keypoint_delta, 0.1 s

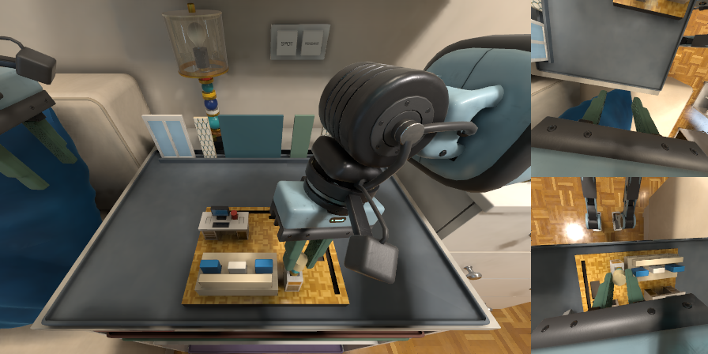R 49 276 111, -19 96 -18, -96 -22 -17, 21. L -321 194 212, 1 100 1, -5 1 -100, 45. Base. Head 0 45. Camera 390, 0 71 71, 100 0 0

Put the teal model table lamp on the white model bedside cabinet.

R502501502498499501506501502 B500500500
